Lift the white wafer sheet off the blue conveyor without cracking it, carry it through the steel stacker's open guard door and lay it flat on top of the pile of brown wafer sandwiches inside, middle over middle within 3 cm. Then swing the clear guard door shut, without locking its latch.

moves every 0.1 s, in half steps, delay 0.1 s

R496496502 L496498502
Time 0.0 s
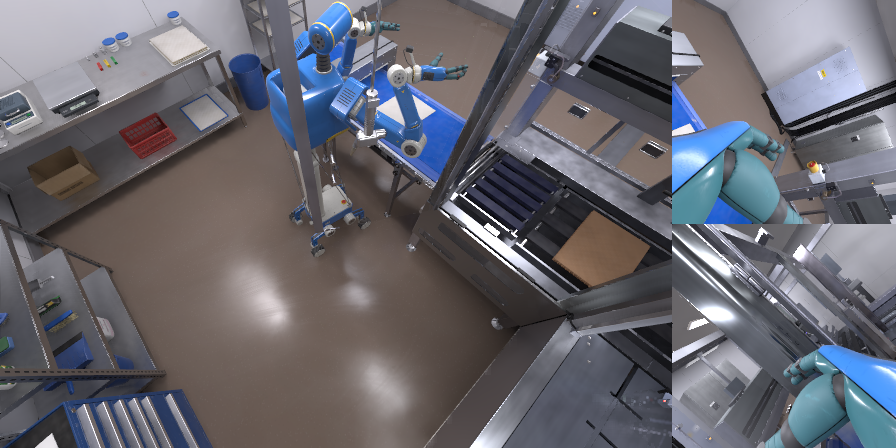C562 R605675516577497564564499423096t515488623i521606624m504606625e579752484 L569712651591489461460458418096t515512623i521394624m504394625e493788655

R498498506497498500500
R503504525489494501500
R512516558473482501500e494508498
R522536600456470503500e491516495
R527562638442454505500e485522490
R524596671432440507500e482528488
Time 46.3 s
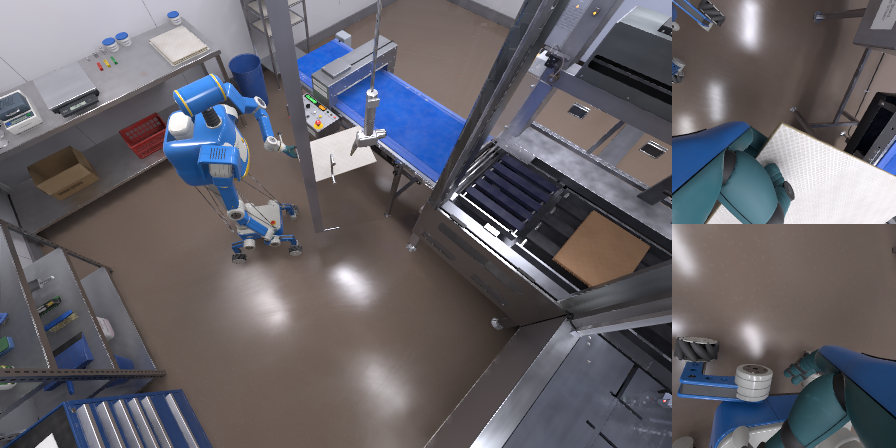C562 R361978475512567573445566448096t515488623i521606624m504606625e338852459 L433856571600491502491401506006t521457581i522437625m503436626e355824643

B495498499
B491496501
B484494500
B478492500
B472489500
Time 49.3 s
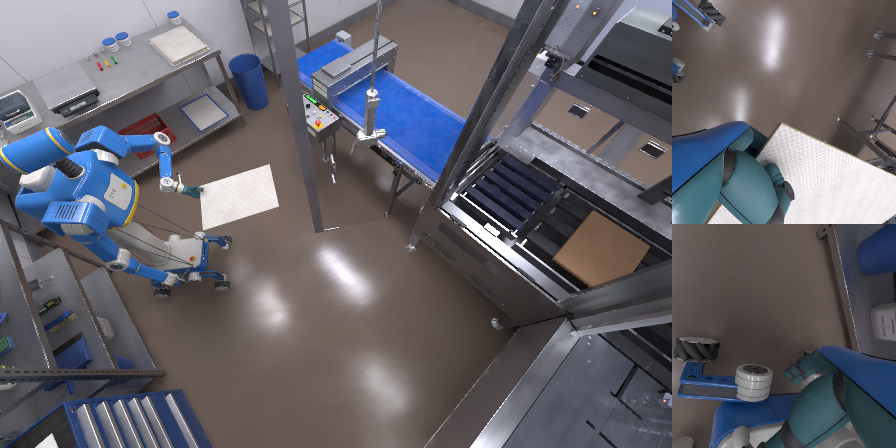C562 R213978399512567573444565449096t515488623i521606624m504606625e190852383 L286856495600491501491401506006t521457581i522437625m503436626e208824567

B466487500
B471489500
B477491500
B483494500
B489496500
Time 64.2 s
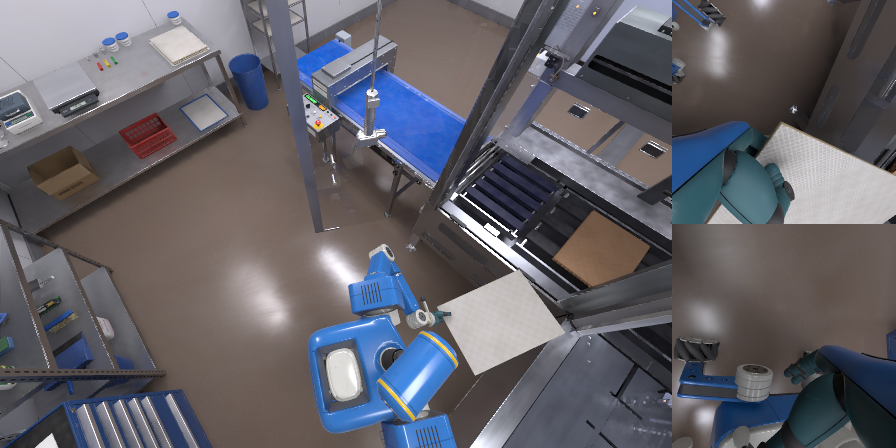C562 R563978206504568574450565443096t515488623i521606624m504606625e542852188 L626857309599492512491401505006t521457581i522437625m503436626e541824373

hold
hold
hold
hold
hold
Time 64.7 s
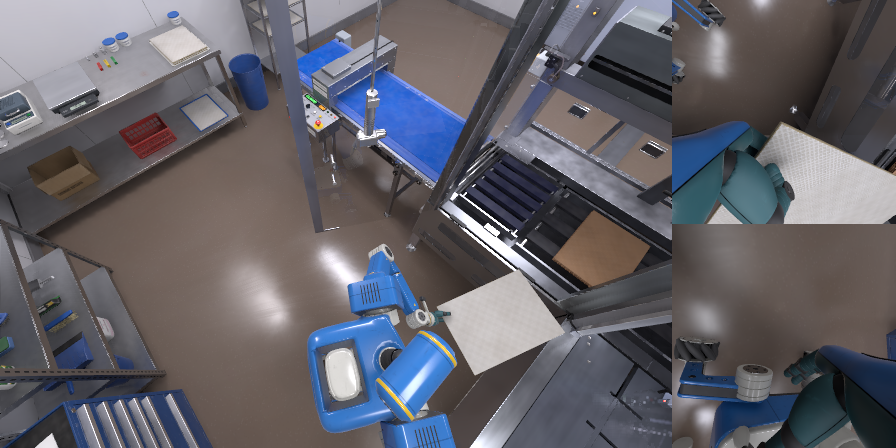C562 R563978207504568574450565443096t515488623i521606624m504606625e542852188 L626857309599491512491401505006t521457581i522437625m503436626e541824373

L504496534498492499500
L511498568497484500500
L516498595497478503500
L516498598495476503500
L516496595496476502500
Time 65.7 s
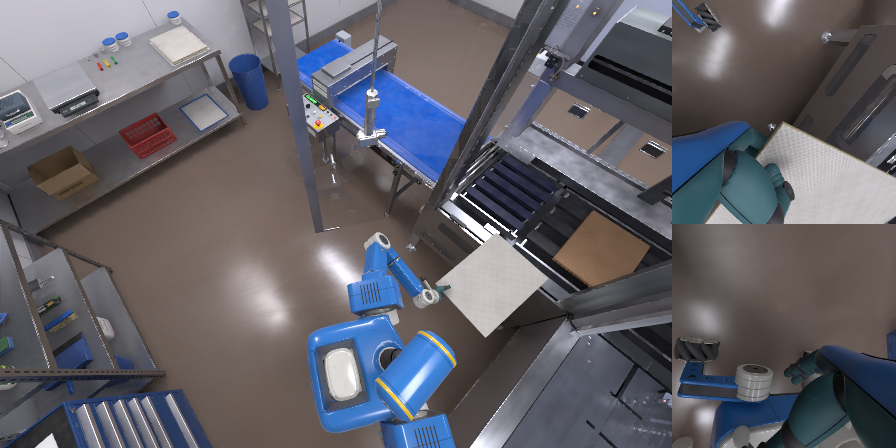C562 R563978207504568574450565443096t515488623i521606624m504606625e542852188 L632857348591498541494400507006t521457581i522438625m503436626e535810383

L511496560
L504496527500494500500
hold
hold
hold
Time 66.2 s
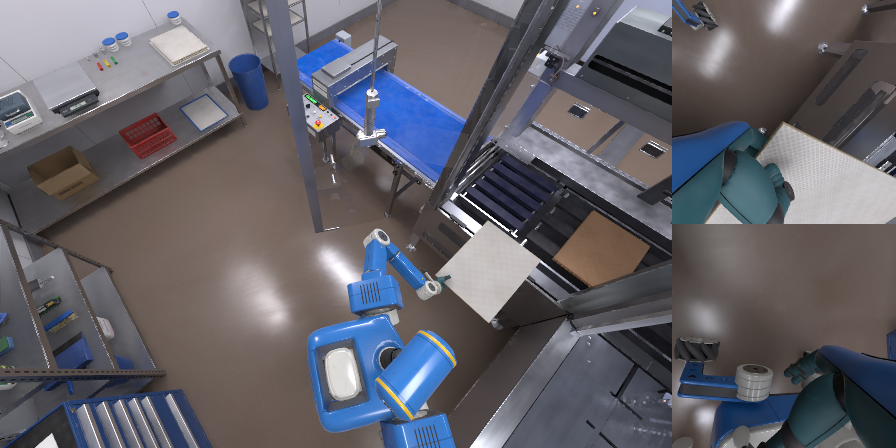C562 R563978207504568574450565443096t515488623i521606624m504606625e542852188 L634857356588499547495400508006t521457581i522438625m503436626e535808385

hold
hold
L498496496
hold
hold
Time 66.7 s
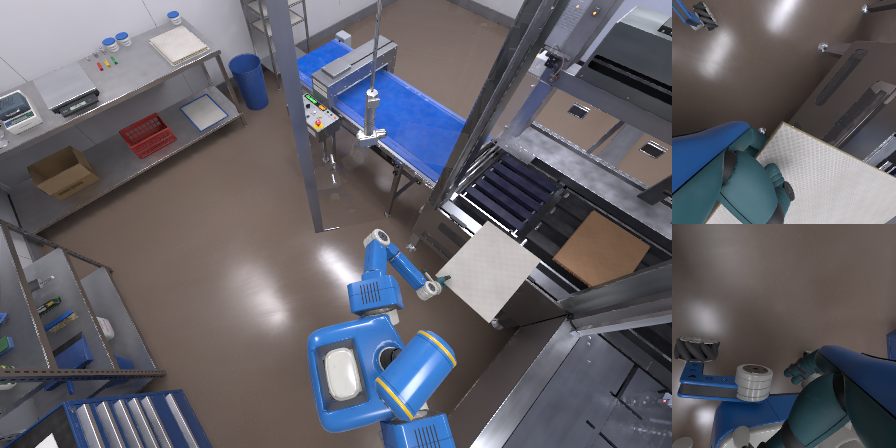C562 R563978207504568574450565443096t515488623i521606624m504606625e542852188 L634857356588499547495400508006t521457581i522438625m503436626e535808385

L498496496
hold
hold
B502501500
B508503499
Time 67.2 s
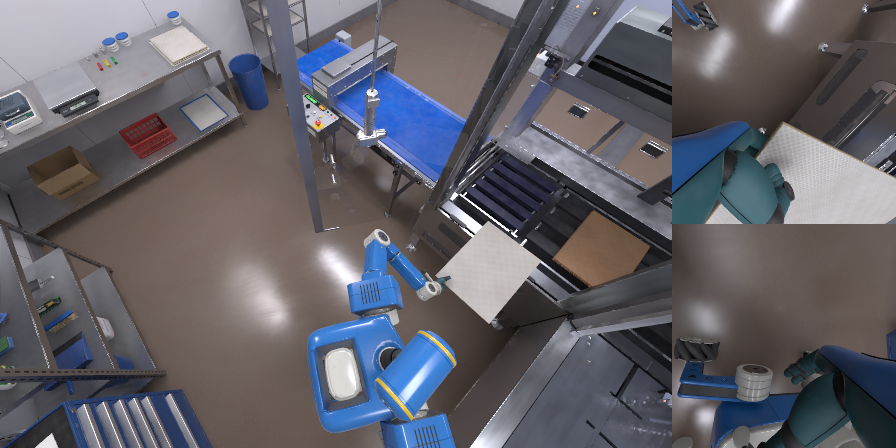C562 R563978207504568574450565443096t515488623i521606624m504606625e542852188 L634857355588499547495400508006t521457581i522438625m503436626e535808384

B517506498
B526509497
B534512496
B542515495
B550518494
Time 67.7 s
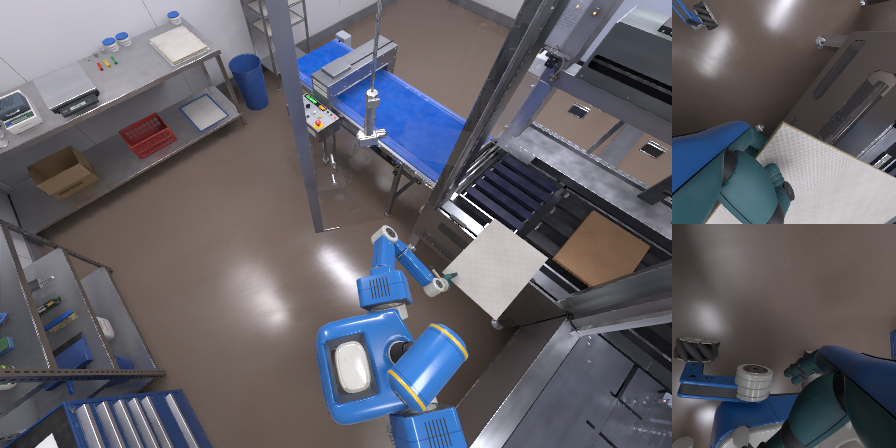C562 R573978213505567574450565444096t515488623i521606624m504606625e550852194 L645857361589499546495400508006t521457581i522438625m503436626e545808390

B556520493
B561521493
B565523492
B568524492
B569525492
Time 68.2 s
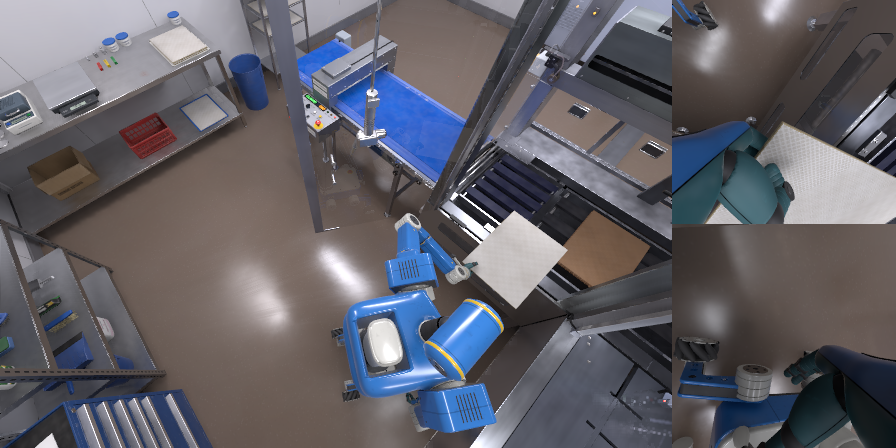C562 R599978229507568573448565445096t515488623i521606624m504606625e574852209 L675857375590499544495400508006t521457581i522438625m503436626e574808405

L497496500 B570524492
B569524492
B566523492
B562522492
B558520493
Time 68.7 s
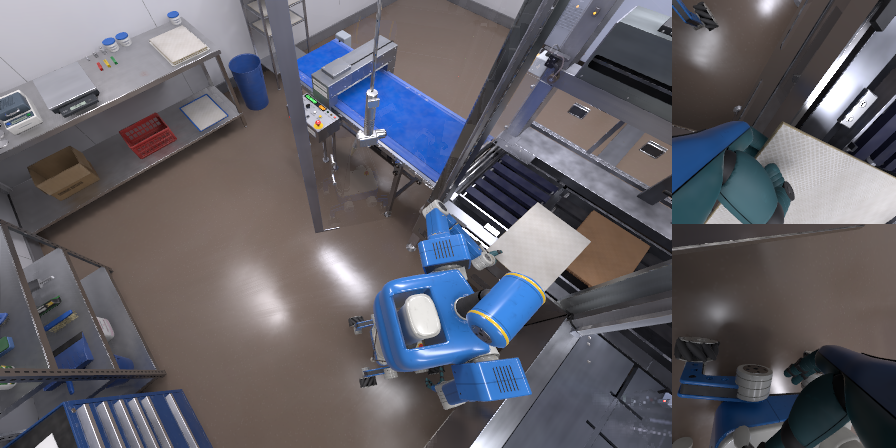C562 R630978246509568573446565446096t515488623i521606624m504606625e605852227 L710857390591499541495400509006t521457581i522438625m503436626e610808423

B553519494
B545516495
B537514495
B529510496
B521507497
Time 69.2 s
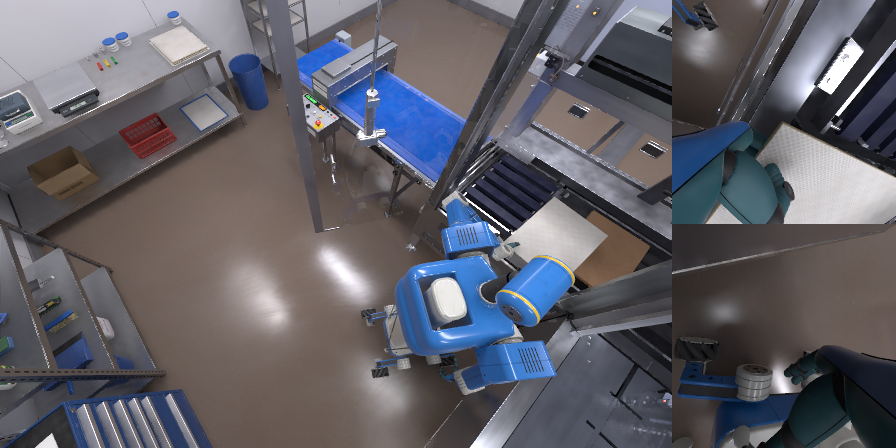C562 R651978257510568573445565447096t515488623i521606624m504606625e627852240 L734857400592499539496400509006t521457581i522438625m503436626e636808436

B511504499
hold
hold
hold
hold
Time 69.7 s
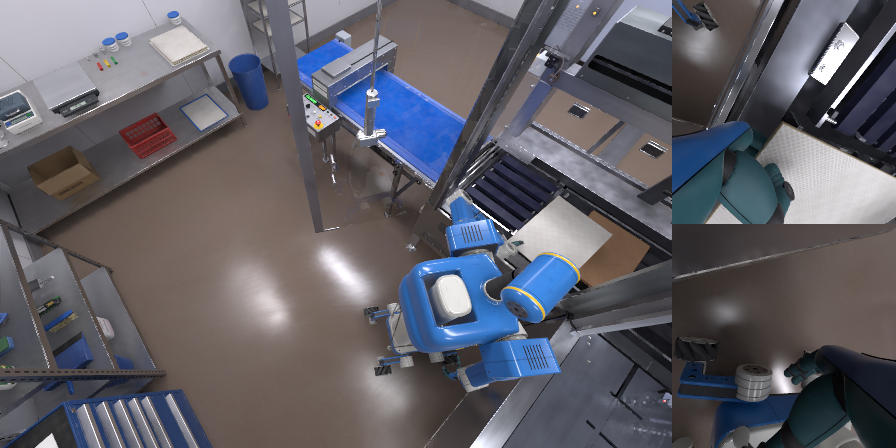C562 R655978259511568573445565448096t515488623i521606624m504606625e632852243 L738857401592499539495400509006t521457581i522438625m503436626e642808439

hold
hold
hold
hold
L526498519501498498500
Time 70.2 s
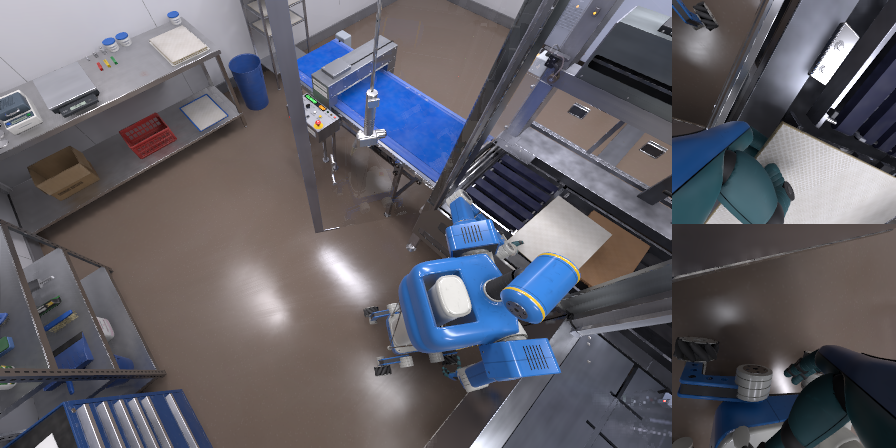C562 R655978259511568573445565447096t515488623i521606624m504606625e632852243 L738857401592499539495400509006t521457581i522438625m503436626e642808439

L555502537500496497500
L579502551498494499500
L578504550498494499500
L576502546500494500500
L572502538500494500500
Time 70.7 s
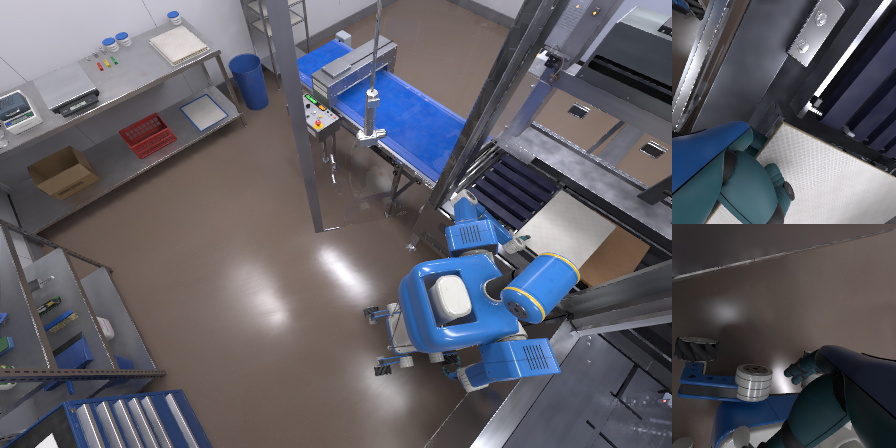C562 R655978259511568573445565447096t515488623i521606624m504606625e632852243 L754858412590499543495401509005t521457581i522438625m503436626e649808437

L571502524500494500500
L569504510
L568504493
L563504479500498497500
L558504460
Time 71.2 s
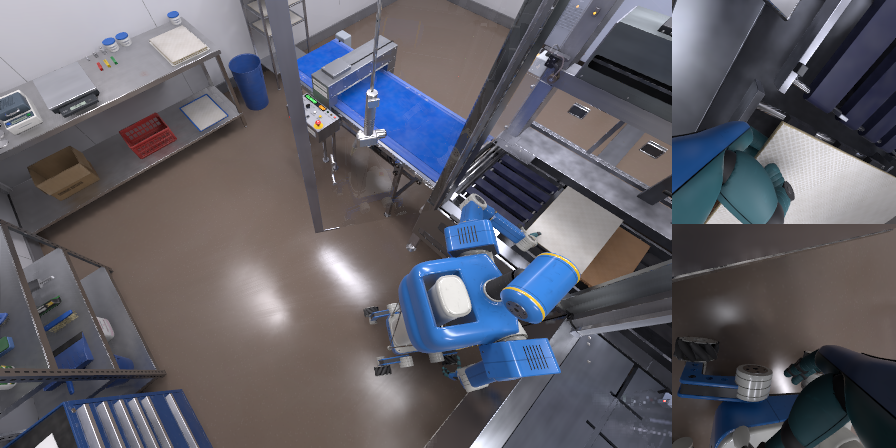C562 R655978259511568573445565447096t515488623i521606624m504606625e632852243 L770860415589500546495401509005t521457581i522438625m503436626e661810431

L557506446
L554506433
L552506426
L551506421
L553504419
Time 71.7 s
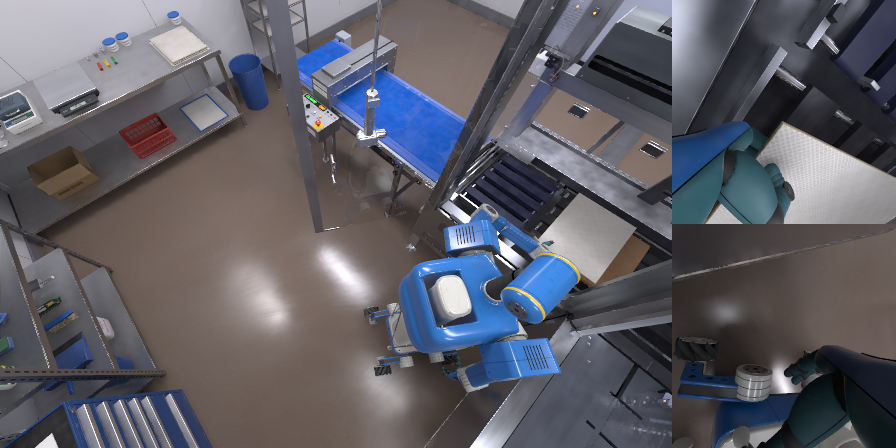C562 R655978259511568573445565447096t515488623i521606624m504606625e632852243 L782862402589499546494401509006t521457581i522438625m503436626e672814421

L549506424
L544506427
L535506431500500500500
L526504436
L517506444
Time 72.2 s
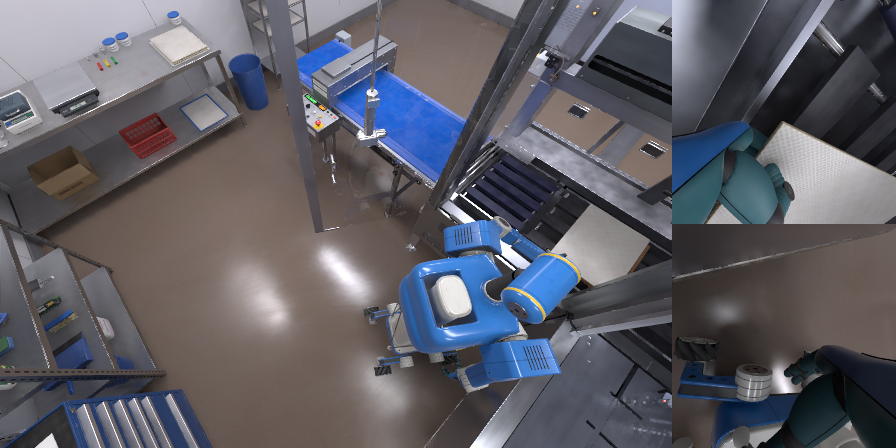C562 R655978259511568573445565448096t515488623i521606624m504606625e632852243 L794865383589500546495401509006t521457581i522438625m503436626e686817401

L510506449
L503506451497500500500
L501504454
L498502470
hold
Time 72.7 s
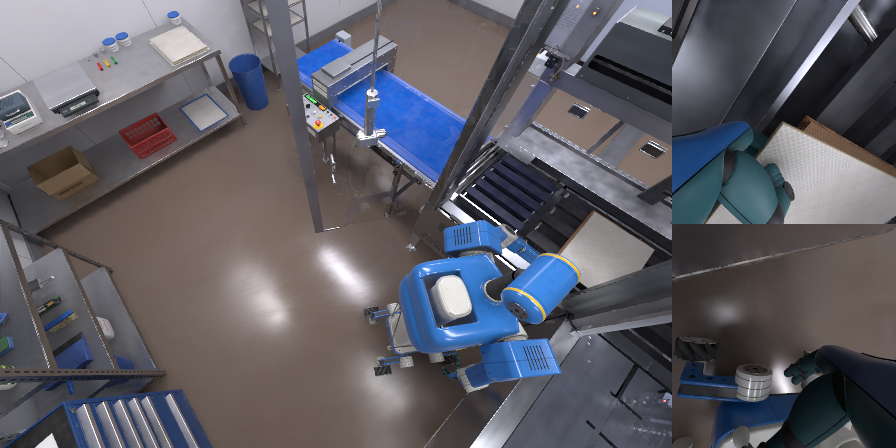C562 R655978259511568573445565448096t515488623i521606624m504606625e632852243 L796867373589501546496401510006t521457581i522438625m503436626e689818394

L498496499
hold
hold
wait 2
L497496503
hold
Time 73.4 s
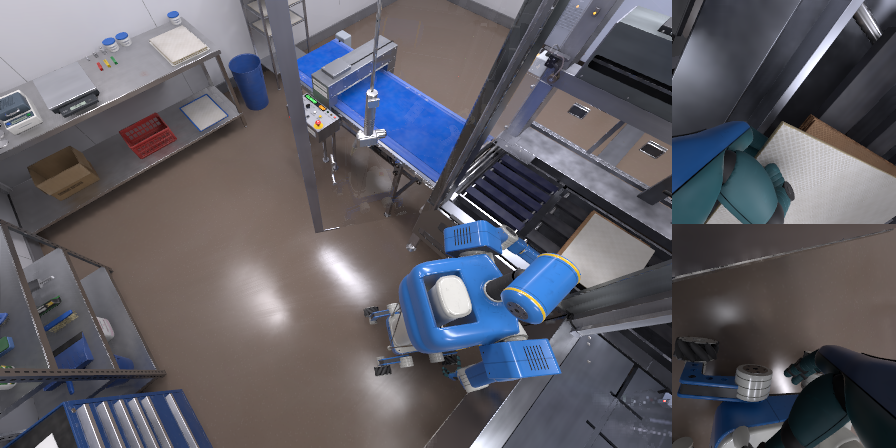C562 R655978259511568573445565448096t515488623i521606624m504606625e632852243 L796867372589501546496401510006t521457581i522438625m503436626e689818393

hold
hold
L492508509499502502500
L488518518497502503500
L484526526496502505500
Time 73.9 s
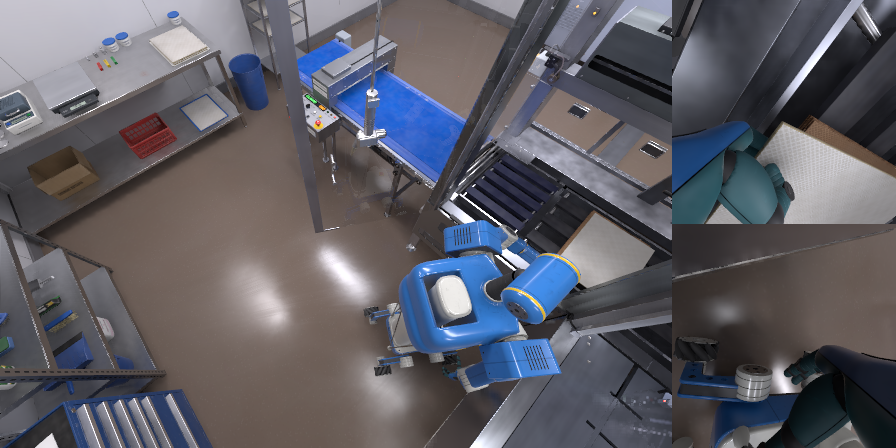C562 R655978259511568573445565448096t515488623i521606624m504606625e632852243 L796867373589502546496401510005t521457581i522438625m503436626e689818393

L487524523497502503500
L489520517
L494516508
L497512500498500499500
L498510499
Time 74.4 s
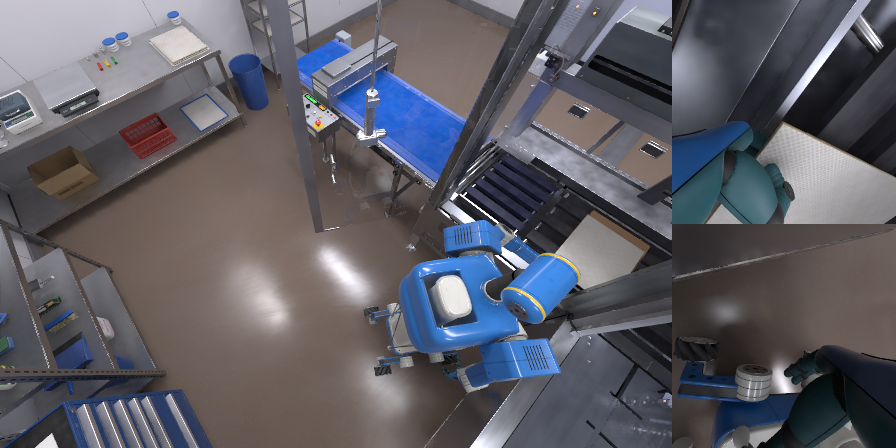C562 R655978259511568573445565448096t515488623i521606624m504606625e632852243 L794874377589505545500401512006t521457581i522438625m503436626e687820396

L498510499500500503500
L500508500504500508500
L501504498506502515500
L502504501508502519500
L501502498505502519500i499492501m501493499
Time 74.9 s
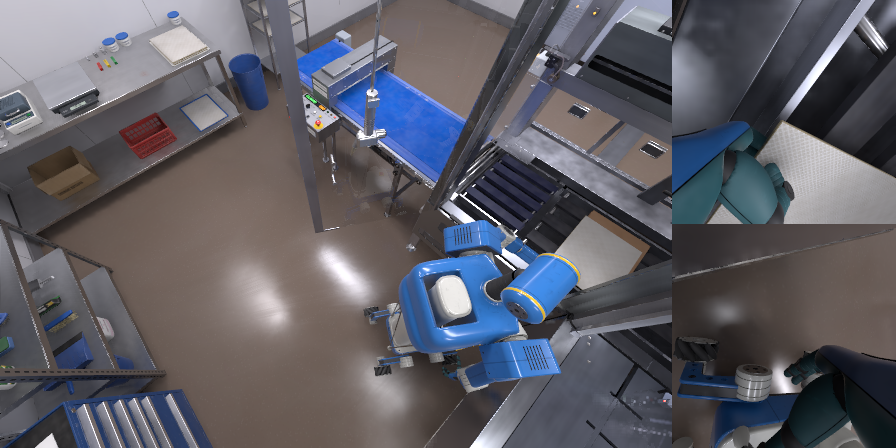C562 R655978259511568573445565448096t515488623i521606624m504606625e632852243 L794877377589510545505401511004t521457581i522438625m504438626e688820394

L500502500503500518500i498489501m502492499
L500504500499500517500i499493501m502492499
L499502502496500517500i500501500m502494499
L496502499494500513500i502507499m499500501
L491502498494500511500i502509498m498505502
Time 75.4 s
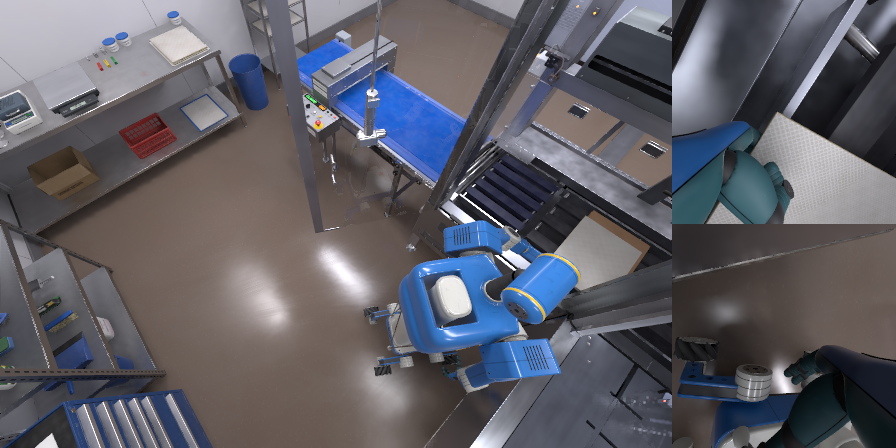C562 R655978259511568573445565448096t515488623i521606624m504606625e632852243 L795879377587522544520402510011t521456581i520430626m506430624e691817391

L490500497495500506500i501509498m497508501
L488498496498500506500m498507501
L487498494498500506500i499500501m500501500
L487500494497500507500i498493502m501498500
L487500494494500511500i497487502
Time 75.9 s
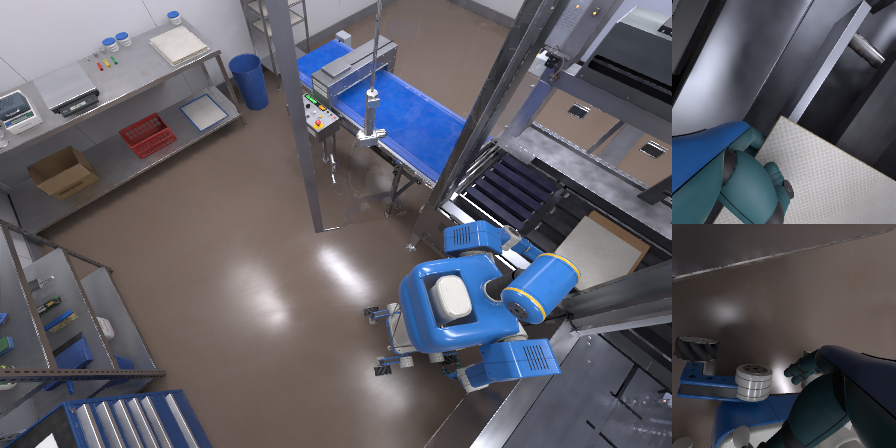C562 R655978259511568573445565448096t515488623i521606624m504606625e632852243 L792880376585530543527405513003t521456581i522439625m503436626e691816391

L485498496494500513500i497487501m501498500
L484496495489500520500i498489500
L484494495487500526500i501499500
L482494493486500530500i502506499
L482494491486500530500i502509499
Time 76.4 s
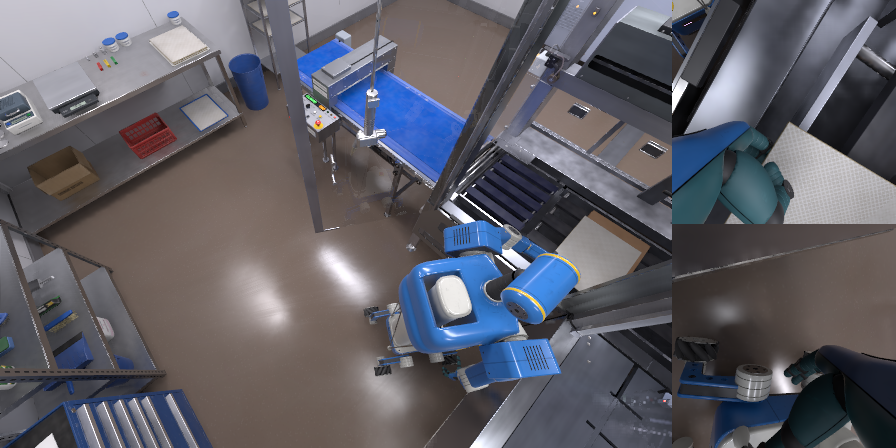C562 R655978259511568573445565448096t515488623i521606624m504606625e632852243 L789880374581543541539410519012t521456581i519424626m504434626e692815392

L479494491486500527500
L479494491488500524500i501503500
L478494490489500520500
L476494488493500515500i500501500
L473494489495500509500
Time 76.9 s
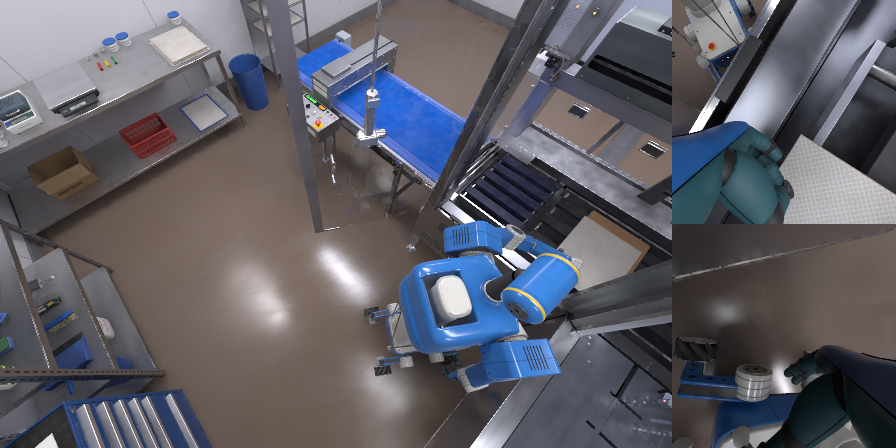C562 R655978259511568573445565448096t515488623i521606624m504606625e632852243 L784880371569564534557423529008t521456581i521433625m504434626e694812390

L472496490498500506500
L473494491499500502500
L476490491503500497500
L479486491505500491500
L482482491506500489500
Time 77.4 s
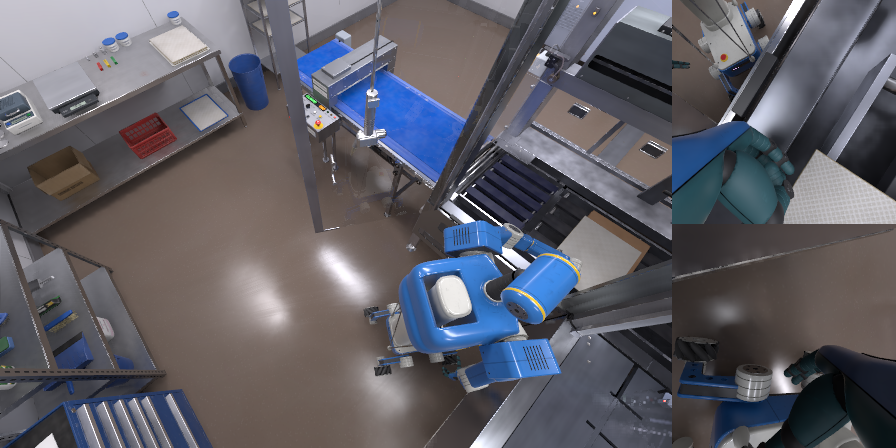C562 R655978259511568573445565448096t515488623i521606624m504606625e632852243 L778879369567566534559425529007t521456581i521434625m504434626e692814394

hold
hold
hold
hold
L497496500
hold
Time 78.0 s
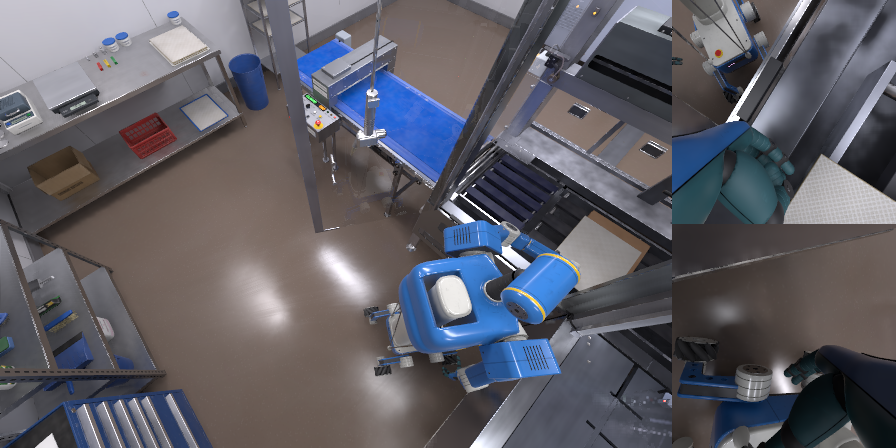C562 R655978259511568573445565448096t515488623i521606624m504606625e632852243 L777878368570562535556422527007t521456581i521434625m504434626e691815396

hold
L511498486500500497500
L524498473501498496500
L533496460
L534496461501500496500
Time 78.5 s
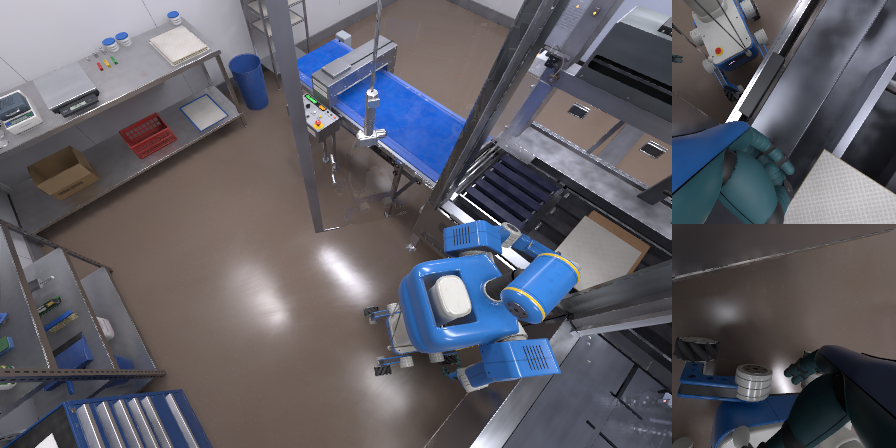C562 R655978259511568573445565448096t515488623i521606624m504606625e632852243 L779878366571561536555421527007t521456581i521434625m504434626e692815393

L534496461501500496500
L532496464502500494500
L527496476502500494500
L520496491502500494500
L516496503503500493500
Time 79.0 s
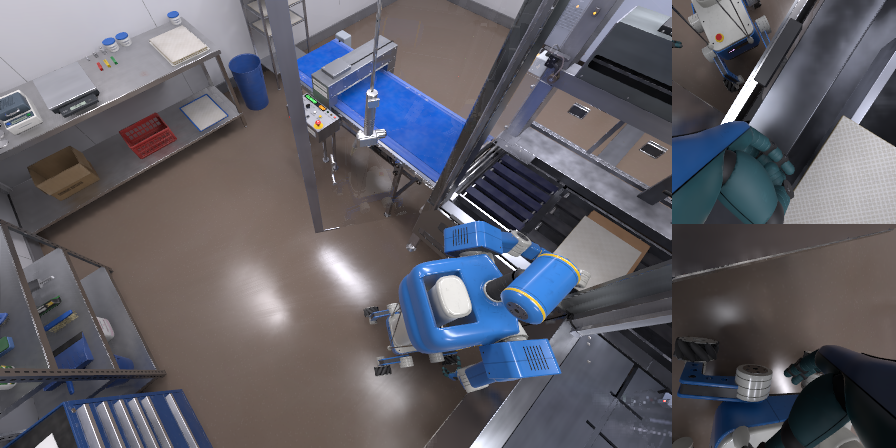C562 R655978259511568573445565448096t515488623i521606624m504606625e632852243 L787877357572558537552419527007t521456581i521434625m504434626e697812381

L515496507502500491500
L518498512504500488500
L523498516508500483500
L529498515511500480500
L530500517509500479500
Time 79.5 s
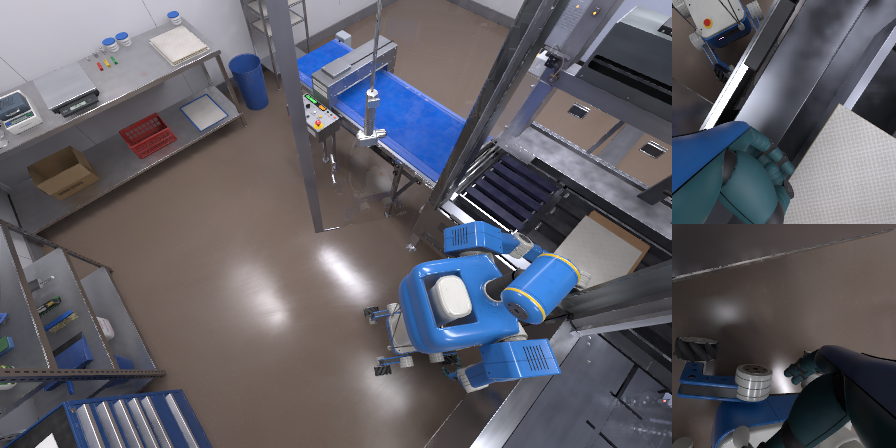C562 R655978259511568573445565448096t515488623i521606624m504606625e632852243 L792877359577551539545414524007t521456581i521434625m504434626e698811379

L530498517508500481500i501501500
L529498518508500483500i501502500
L530498517508500483500
L529498515507500485500i500502500
L524498515504500488500i499502500
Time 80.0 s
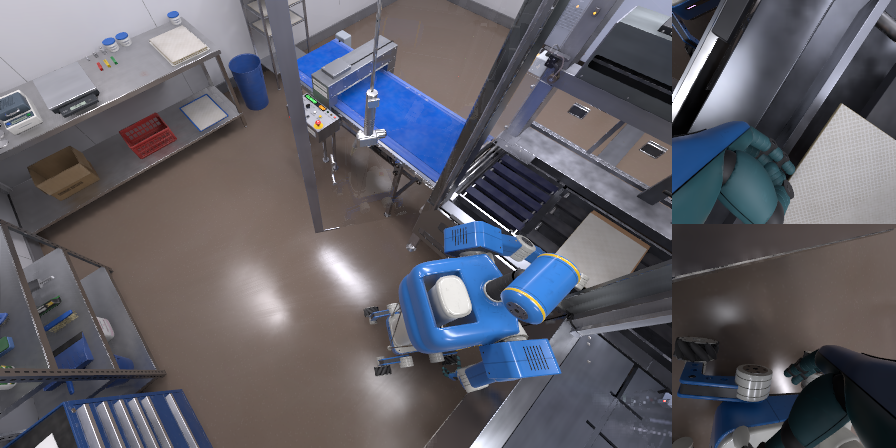C562 R655978259511568573445565448096t515488623i521606624m504606625e632852243 L800877363583536542532407517007t521456581i522434626m504434626e699810374

L520498511i498501500
L515496510503500497500i498500499
L512496507501500498500i498499499
L505496507i500499499
Li501499500
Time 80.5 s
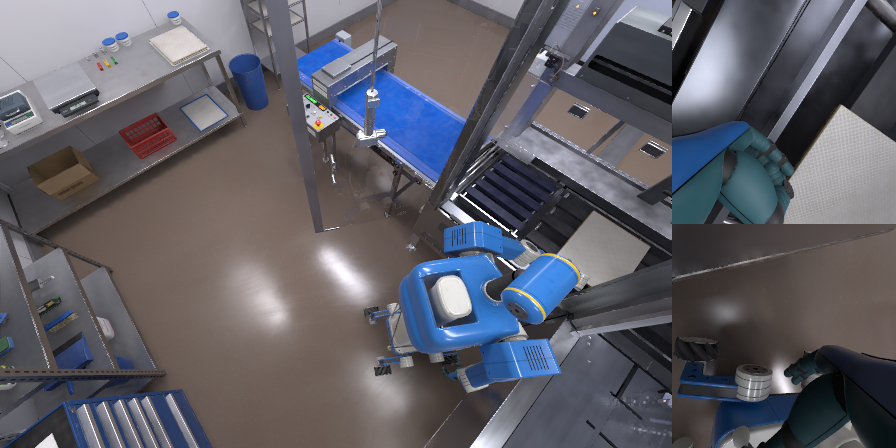C562 R655978259511568573445565448096t515488623i521606624m504606625e632852243 L805877366585530543527405514007t521456581i520434625m504434626e701808368

Li503500500
L497496503i504501501
Li503503501
Li501504501
Li498505500
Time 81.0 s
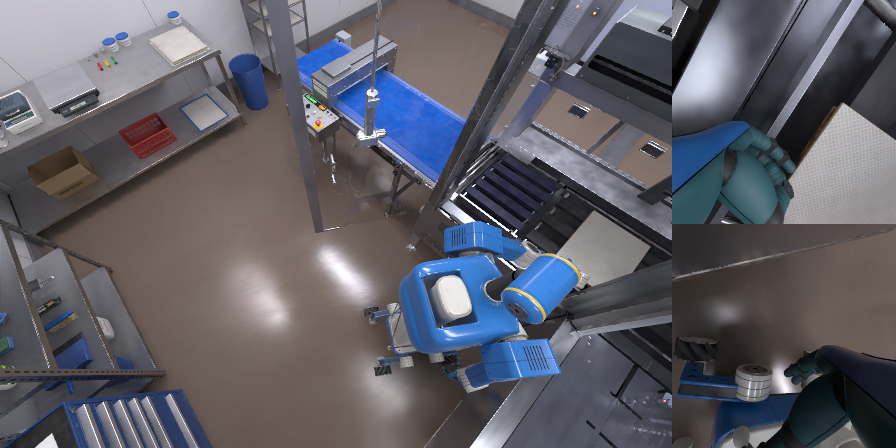C562 R655978259511568573445565448096t515488623i521606624m504606625e632852243 L806877366585531543527405514008t521456581i524433626m504434626e701808367

Li496504498
Li496500498
Li496494499
Li497493499
L496496499i500494500
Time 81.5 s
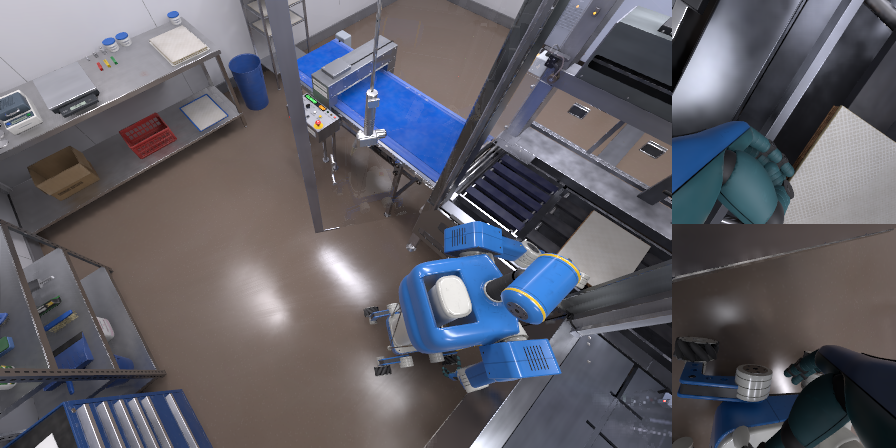C562 R655978259511568573445565448096t515488623i521606624m504606625e632852243 L806877366585530543527405514008t521456581i518433625m504434626e701808367

L487492494i503499501
L478486490i503502501
L470470486501502498500i502504500
L467456484501502496500
L464440484503500493500i500502500
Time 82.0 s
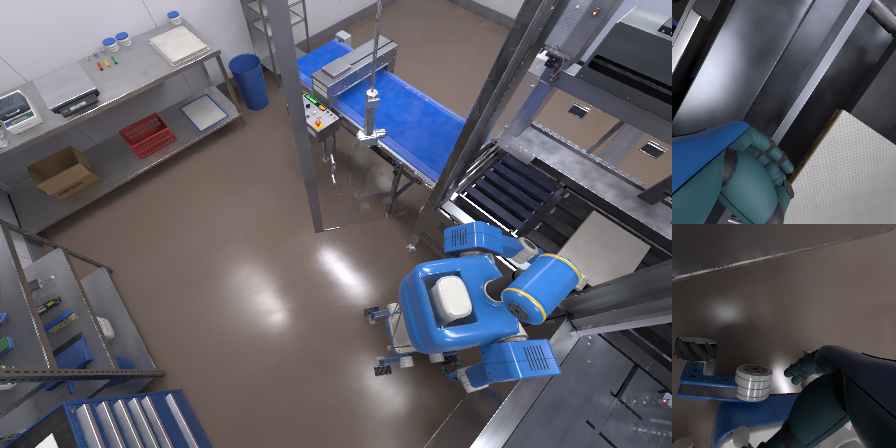C562 R655978259511567573445565448096t515488623i521606624m504606625e632852243 L803875364585530543527405514008t521456581i521432625m504434626e700810374

L460432483503500490500
L460426483504500488500
L463430485506500489500
L475450490
hold
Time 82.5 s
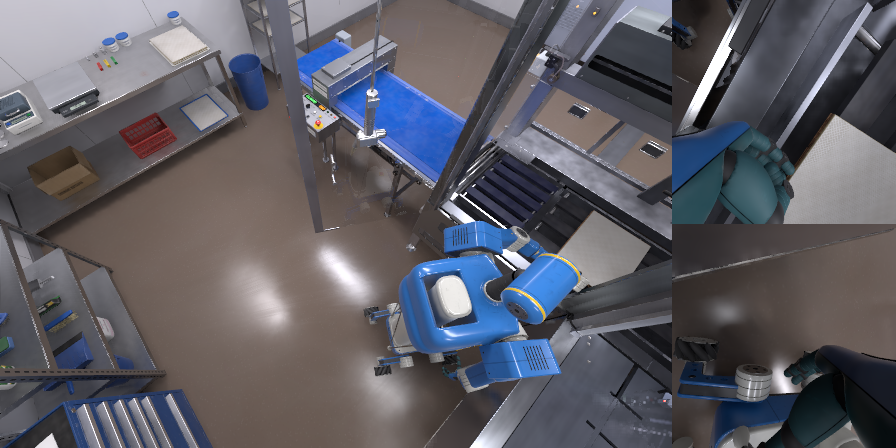C562 R655978259511568573445565448096t515488623i521606624m504606625e632852243 L794858359587522543519402510007t521456581i521434625m504434626e696810389

hold
hold
hold
hold
L465516492466490488500
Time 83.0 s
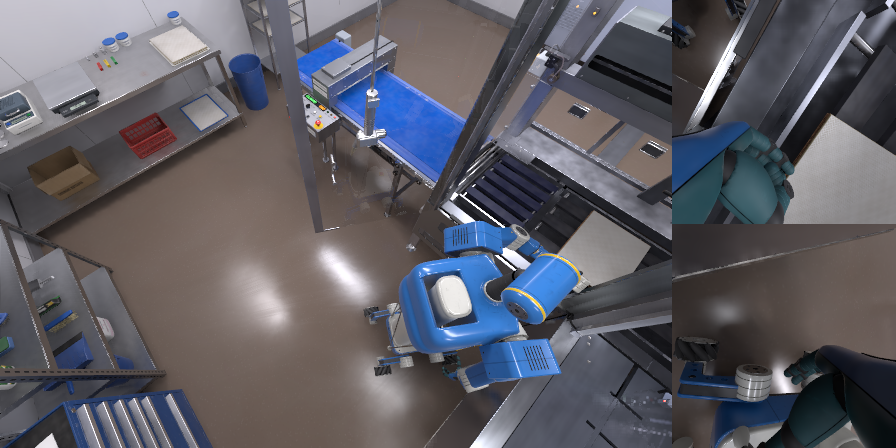C562 R655978259511568573445565448096t515488623i521606624m504606625e632852243 L793857359587521544519402509007t521456581i521434625m504434626e696810389

L430534487432478479500
L404532497409468473500
L402506510407466471500
L402478526409464470500
L400460535410462468500
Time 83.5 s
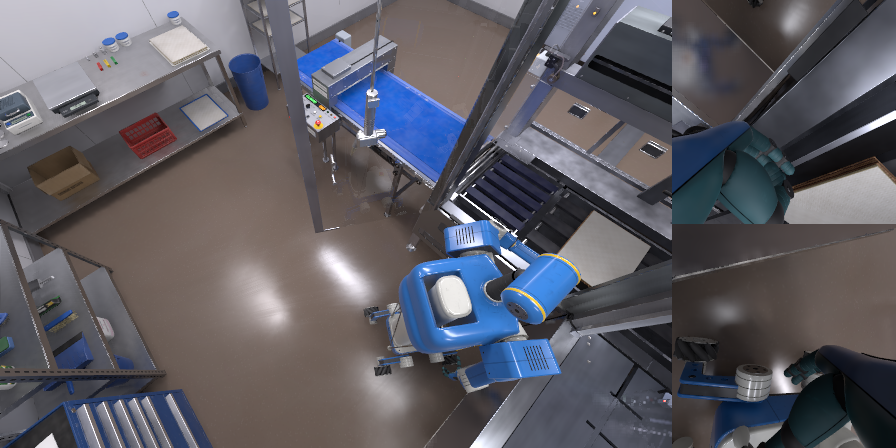C562 R655978259511568573445565448096t515488623i521606624m504606625e632852243 L776862358583531546495422562007t521456581i521434625m504434626e681823402

L407446535413460471500
L416446530415458475500
L437458514414456482500
L455476505411454490500e399568444
L467484499410452494500
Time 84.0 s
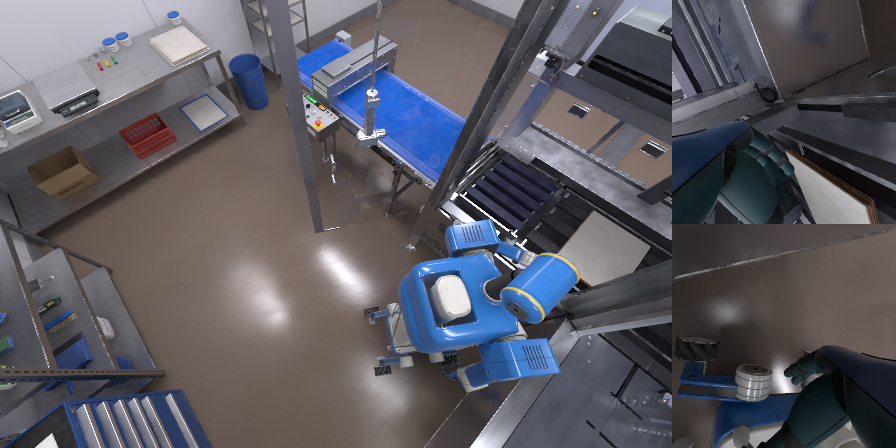C562 R655978259511568573445565448096t515488623i521606624m504606625e632852243 L757853364575548545458483589007t521456581i521434625m504434626e649837411

L471486507410452497500
L468484518411452495500
L466482529413452494500
L462482541411450492500
L461482551412448491500e423518430
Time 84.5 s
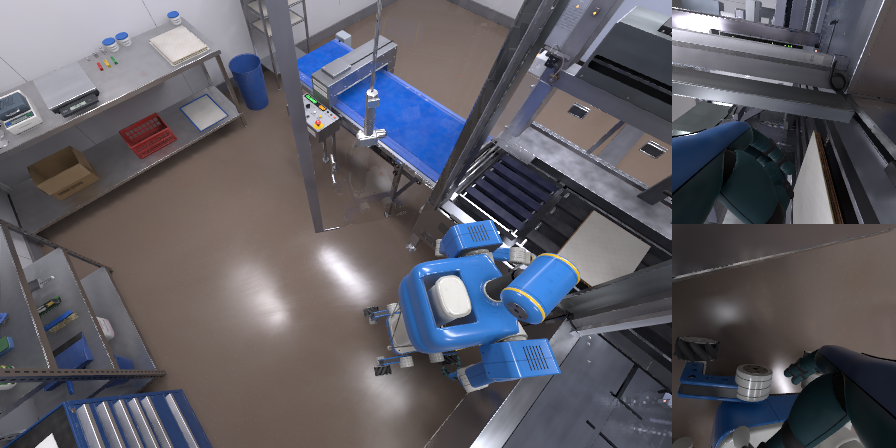C562 R655978259511568573445565448096t515488623i521606624m504606625e632852243 L750850367563573526429542556007t521456581i521434625m504434626e629850392

L457482563414448489500e425504462
L456482567420450487500e430498482
L467488550445466492500e450498485
L484494523
hold
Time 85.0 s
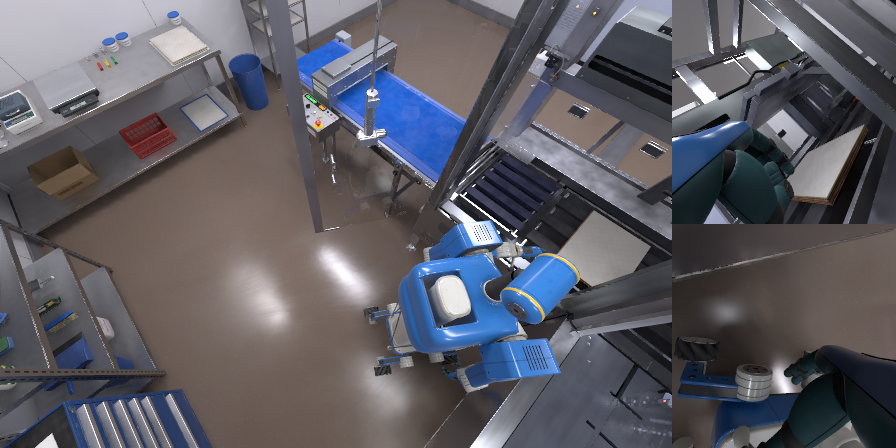C562 R655978259511568573445565448096t515488623i521606624m504606625e632852243 L741847378564577504424564496007t521456581i521434625m504434626e613852382

hold
L498498499501500498500
hold
B499500500
B495500500
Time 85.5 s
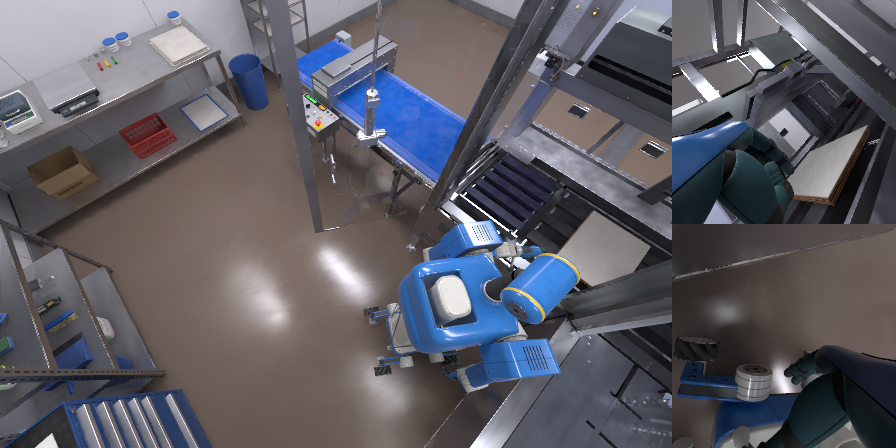C562 R655978259511568573445565448096t515488623i521606624m504606625e632852243 L741847378565576504424565496007t521456581i521434625m504434626e612851381

B488499501
B481499502
B475499502
B468499502
B462498503
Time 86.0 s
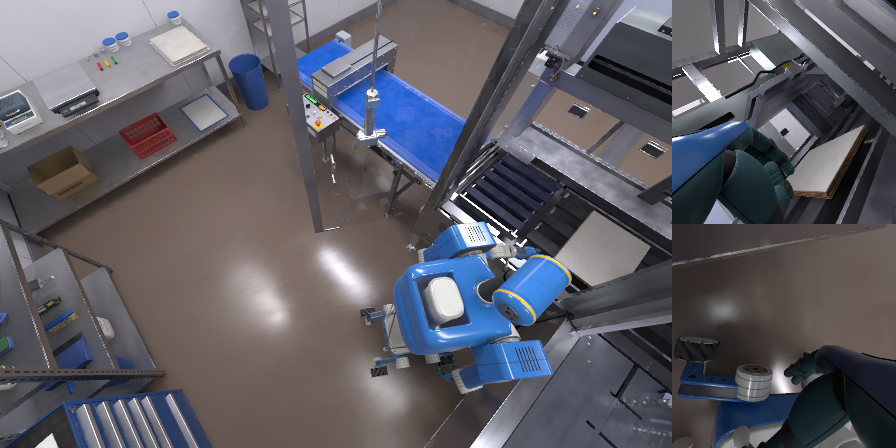C562 R647978258510568573446565447096t515488623i521606624m504606625e625852241 L732847377565576504424565495007t521456581i521434625m504434626e605851380

B456498503
B451498504
B446497504
B442497504
B437497505
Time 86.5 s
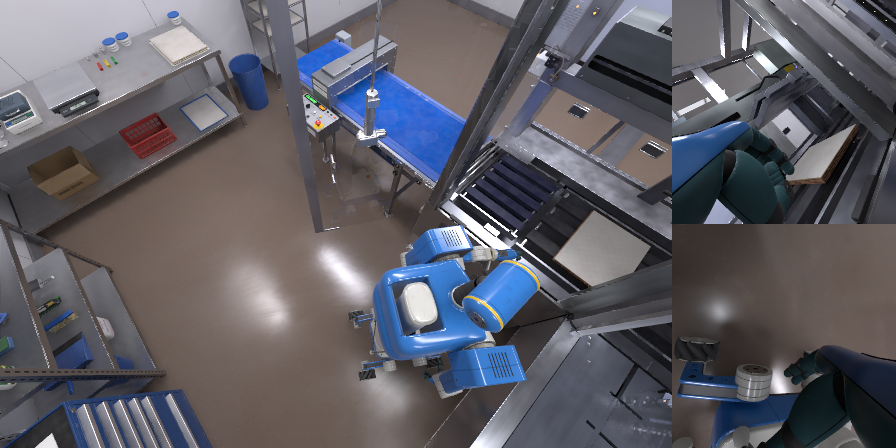C562 R623978253509568573446565447096t515488623i521606624m504606625e604852237 L707847374565576505424565494007t521456581i521434625m504434626e582851375

B433497505
B431496505
B427496506
B425496506
B424496506
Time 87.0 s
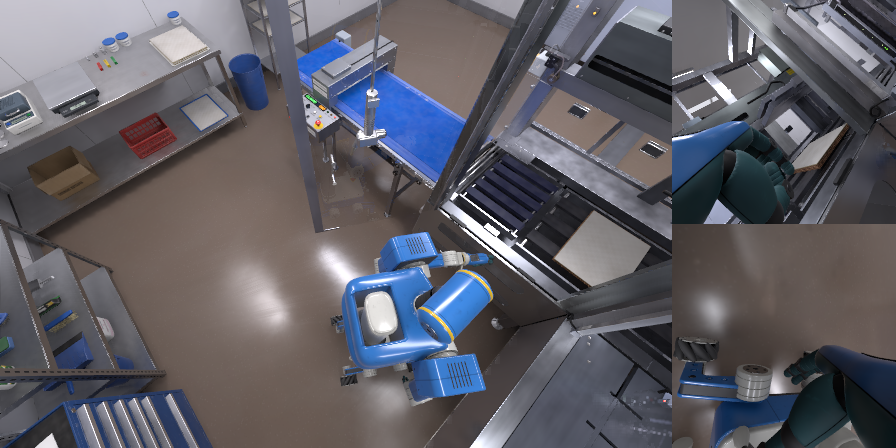C562 R590978247508568573447565446096t515488623i521606624m504606625e571852230 L671847369565576506424565493007t521456581i521434625m504434626e547851368

B423496506
B422496506
B422496506
B423496506
B424497506
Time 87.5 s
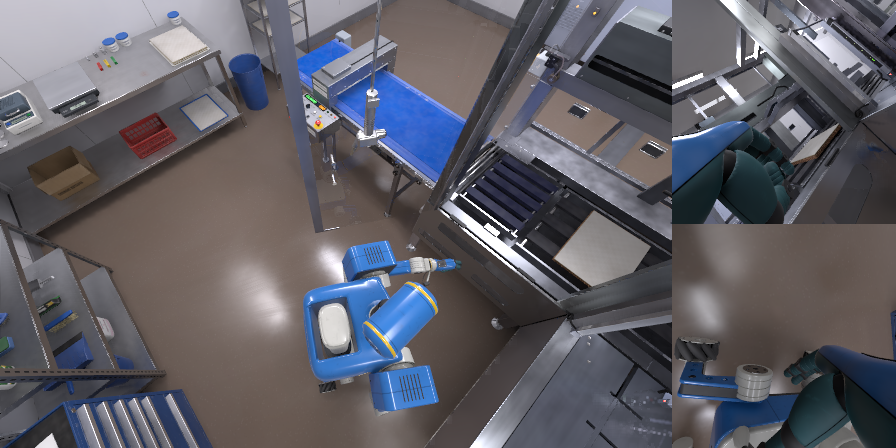C562 R552978239507568573449565444096t515488623i521606624m504606625e534852222 L631847363565576508424565491007t521456581i521434625m504434626e507851359

B426497505
B428496505
B430496505
B435497505
B437497505
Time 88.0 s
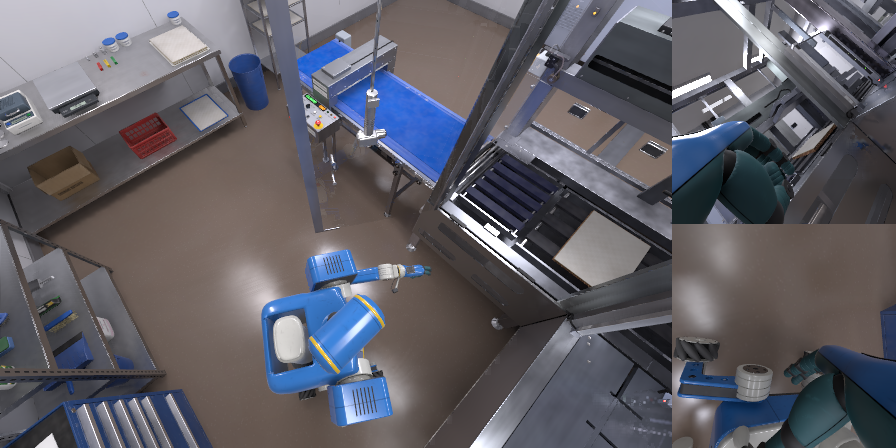C562 R517978230505568574450565444096t515488623i521606624m504606625e499852213 L593847356564576509425565490007t521456581i521434625m504434626e469851350

B442497505
B447497504
B452498504
B457498503
B463499503
